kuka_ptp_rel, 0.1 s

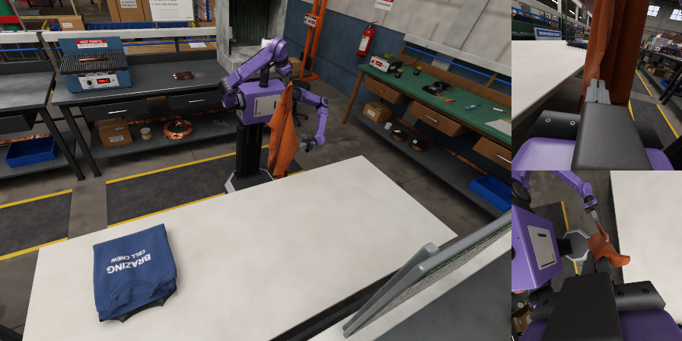R joints 135 23 102 65 10 -139 29, 410 -52 1383, 0 42 -91, 100 0 0, 7. L joints 11 71 134 114 161 52 42, 405 133 912, 20 -98 5, -98 -20 -1, 3. Torso joints 728. Base. Camera 1482 -787 1909, -65 36 -67, 43 90 7

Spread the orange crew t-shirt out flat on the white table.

R: PTP_REL {A1 -0.41, A2 1.46, A3 0.13, A4 1.41, A5 -0.17, A6 0.21, A7 -0.28}
R: GRIP(7.9)
L: PTP_REL {A1 1.80, A2 2.37, A3 -0.02, A4 0.54, A5 -2.01, A6 0.76, A7 2.93}
L: GRIP(0.8)
